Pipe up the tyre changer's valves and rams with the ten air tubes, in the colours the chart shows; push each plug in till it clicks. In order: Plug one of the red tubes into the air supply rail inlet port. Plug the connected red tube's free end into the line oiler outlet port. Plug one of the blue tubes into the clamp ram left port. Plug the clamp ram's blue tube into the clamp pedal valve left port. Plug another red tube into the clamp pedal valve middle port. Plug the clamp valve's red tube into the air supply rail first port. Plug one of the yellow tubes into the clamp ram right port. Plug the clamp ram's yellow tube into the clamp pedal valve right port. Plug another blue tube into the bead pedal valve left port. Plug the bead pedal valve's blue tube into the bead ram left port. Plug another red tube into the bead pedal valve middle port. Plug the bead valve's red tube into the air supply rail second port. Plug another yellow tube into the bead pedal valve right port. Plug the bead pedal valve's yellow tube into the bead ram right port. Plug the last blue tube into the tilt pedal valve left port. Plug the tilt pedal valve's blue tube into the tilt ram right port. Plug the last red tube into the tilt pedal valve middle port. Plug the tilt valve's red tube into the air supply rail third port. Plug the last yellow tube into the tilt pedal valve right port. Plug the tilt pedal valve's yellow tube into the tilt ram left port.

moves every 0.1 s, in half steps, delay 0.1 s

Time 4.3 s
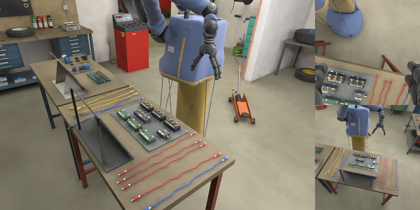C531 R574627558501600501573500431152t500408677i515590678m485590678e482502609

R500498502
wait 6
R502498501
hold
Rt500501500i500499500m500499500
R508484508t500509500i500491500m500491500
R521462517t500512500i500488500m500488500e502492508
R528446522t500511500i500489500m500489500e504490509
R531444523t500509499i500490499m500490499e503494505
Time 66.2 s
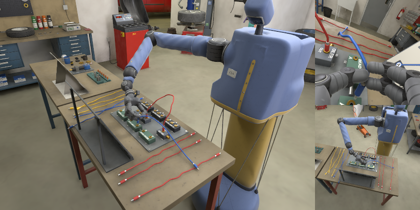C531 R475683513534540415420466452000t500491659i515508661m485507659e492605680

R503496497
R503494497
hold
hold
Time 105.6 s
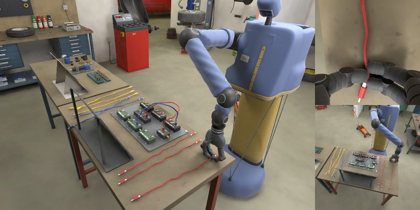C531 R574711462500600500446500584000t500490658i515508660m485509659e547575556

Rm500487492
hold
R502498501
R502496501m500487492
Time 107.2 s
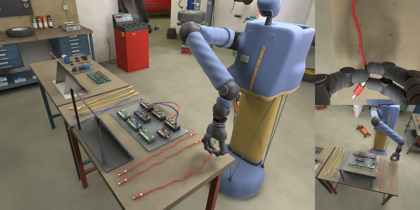C531 R575701462500600500446500584000t500490658i515508660m485507659e547568558

hold
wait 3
R500462506
R495424514499498502500
R486396528495494503500
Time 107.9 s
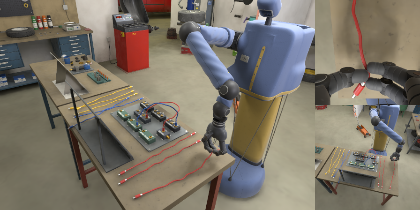C531 R574699462500600500446500584000t500490658i515508660m485507659e547566559

R481384546493488504500
R467386564491484506500
R458400579488480509500
R444418590483476515500
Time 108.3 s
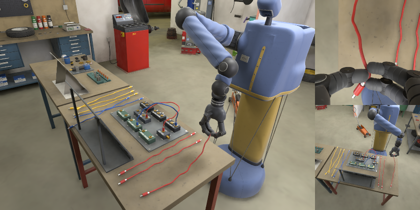C531 R569676471496600494439503579000t500490658i515508660m485507659e541549573

R431436596478476520500e446440639
R424454593475476523500e446456646
R419468588473478525500e444476648
R418478582472480528500e448492645
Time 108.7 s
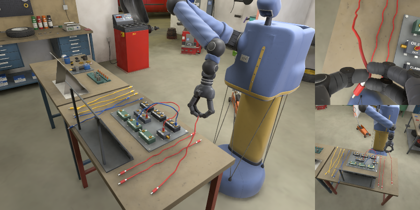C531 R554662490485596476426505567000t500490658i515508660m485507659e529535603

R414486577470482528500e457496643
R417494572470484530500e459512640
R422504567472486530500e453542633
R425514562472486530500e451568634
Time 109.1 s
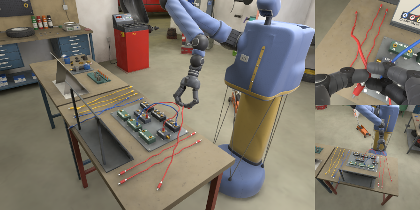C531 R535658507471584453416502555000t500490658i515508660m485507659e520534634

R429538555472488528500e448596629
R436564551474490527500e447626625
R451580541479492522500e455636600
R471590526485496514500e465624566
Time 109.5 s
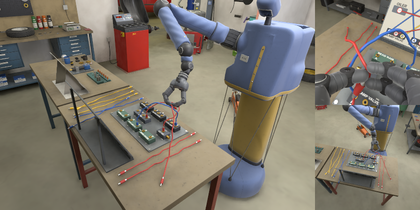C531 R519666519461566436412494547000t500490658i515508659m485507659e509551660

R490582509492498508500e473610533
R500568498495500503500e479596524
R503542497496500501500e488564517
R504518499e495534514
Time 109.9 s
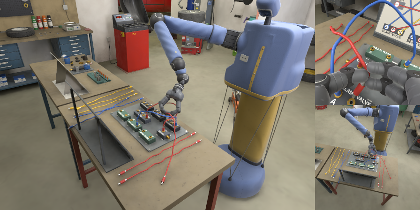C531 R515683522458559431412491546000t500490658i515508659m485507659e504573668

Re499514511
hold
hold
hold
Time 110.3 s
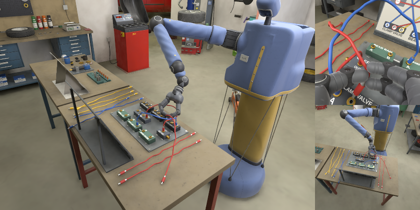C531 R515686522458558430412491546000t500490658i515508659m485507659e503577669

hold
R505496497
hold
hold
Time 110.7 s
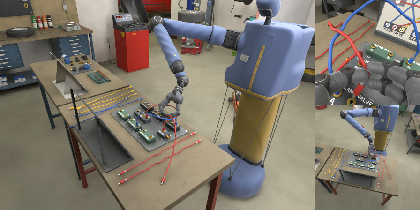C531 R515686522458558430412492546000t500490658i515508659m485507659e503577668

hold
hold
R506506507
R507512511
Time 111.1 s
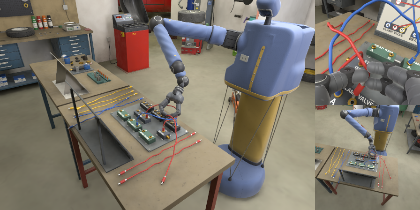C531 R515686522458558430412492546000t500490658i515508659m485507659e503577668

R506512507
R504508501
hold
hold
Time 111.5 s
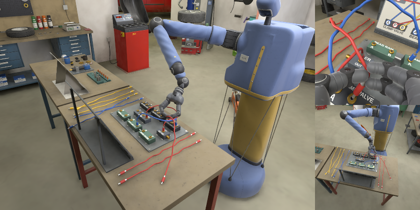C531 R516688523458558430412492546000t500490658i515508659m485507659e503579669

hold
hold
hold
hold
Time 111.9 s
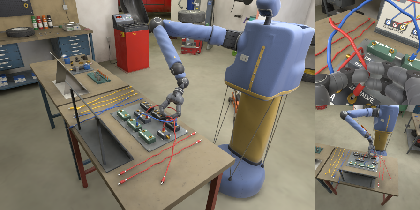C531 R516689523458558430412492546000t500490658i515508659m485507659e503579669

R504498501
hold
hold
hold
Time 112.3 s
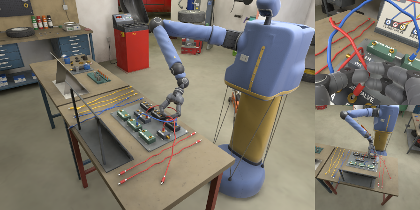C531 R516689524458558430412492546000t500490658i515508659m485507659e503579669

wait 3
R503498497
R503500497
R503502497e500504498
R503504497e500506498
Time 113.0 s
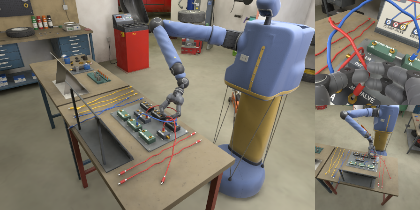C531 R516689523458558430412492546000t500490658i515508659m485507659e503579669

R503506497e499510502
R504508499e498514500
R509506502e499510502
R513502503e499508504
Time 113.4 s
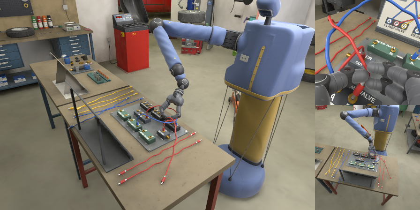C531 R516691523458558430412492546000t500491658i515508660m485507659e502580668

R525494508i500482490e500500502
R536490512e500500502
R541490515e500502508
R536496514t500517488i500483491m500486492e500504506
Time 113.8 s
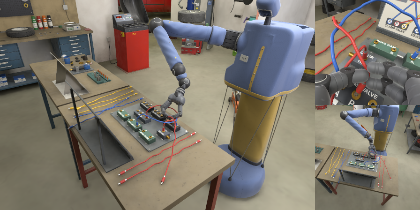C531 R519689524458558430412492546000t500491658i515508660m485508660e503579668

R525502508m500485491e499508504
R511506501t500518487i500482490e499510504
Rt500519486m500484489e499508504
hold
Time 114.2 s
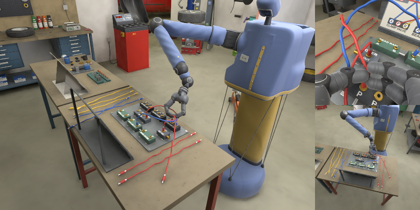C531 R523689526458558430412491546000t500491658i515508660m485509661e503579668

hold
hold
hold
R506510499
R506516499
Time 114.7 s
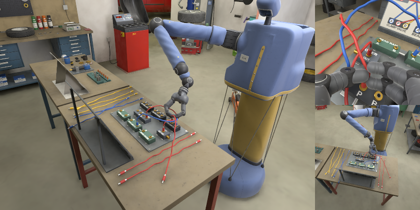C531 R524689526458558430412491546000t500491658i515508660m485509661e503579668

R506520499
R506520499
R508522498
R508524498t500518487i500482490m500484491
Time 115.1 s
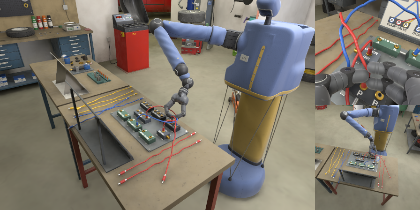C531 R524690526457558430412491546000t500491658i515508660m485509660e502581668

Rt500516489i500484492m500486493
Rt500514491i500486493m500488495
R507520496t500512492i500488494m500489496
Rt500509494i500489495m500491497
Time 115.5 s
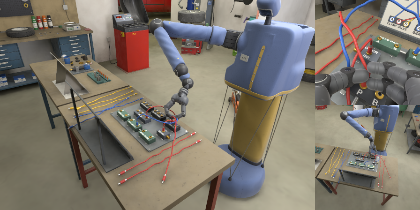C531 R524691526457558430412491546000t500491658i515508660m485509659e502581668

Rt500508495i500491496m500492498
R507514496498500500500t500504496i500495497m500496498
R505508497t500496499i500503499m500503501
R505504497t500490500i500509500m500507501e500506506
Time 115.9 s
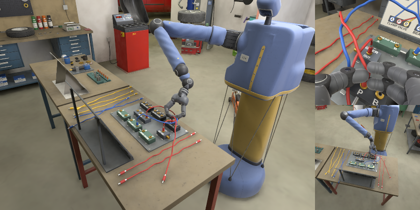C531 R524691526457558430412491546000t500491658i515508660m485510659e502581667

R504500499t500489501i500511501m500508501
R505492505t500490502i500513503m500507502
R510484514t500493501i500511503m500504501
R513474517t500495501i500503501m500501500e502510534
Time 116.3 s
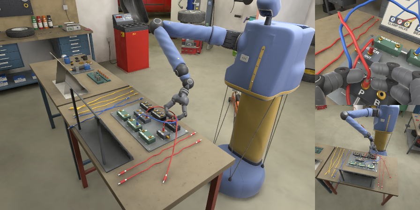C531 R524691526458558430412491546014t500481658i515516659m485518660e502581667

R516470516t500500501i500499500e502520541
R517458510t500503500m500499500e503500528
R517450504e505474511
R513466501e503480505
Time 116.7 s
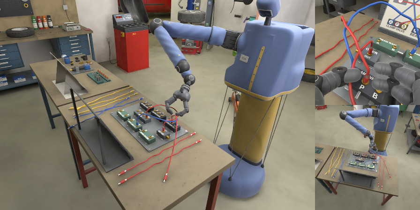C531 R527686530458557430412491546019t500477659i515520660m485519660e503581673

R508486498
hold
hold
hold
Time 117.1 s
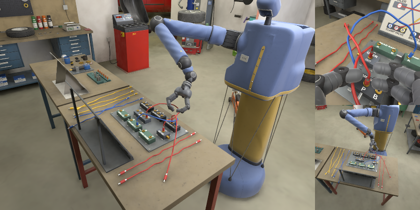C531 R528680530458557430412491546015t500480658i515519660m485518660e503577673

hold
R509472504508502492500
R513446509517502485500e515422484
R511428512522504482500e516428490
